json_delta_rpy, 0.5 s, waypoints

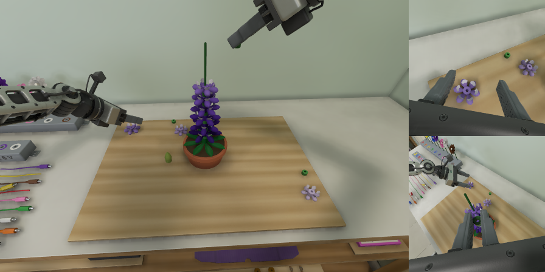R 495 -153 351, 51 54 -67, 73 -69 0, 14. L 683 120 75, 52 -53 -67, -72 -70 0, 70. Base. Head -11 42. Camera 122 -16 460, 73 -14 -67, -19 -98 0

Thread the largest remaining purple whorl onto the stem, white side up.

{"right": {"position": {"x": 18.2, "y": 34.6, "z": 12.8}, "rotation": {"roll": 0.1, "pitch": 0.0, "yaw": 0.2}, "grip": 0.11}, "left": {"position": {"x": 5.9, "y": 10.2, "z": -6.8}, "rotation": {"roll": 0.0, "pitch": -0.1, "yaw": 0.0}}, "base": {"forward": 0.0, "left": 0.1, "turn_left": 0.0}}
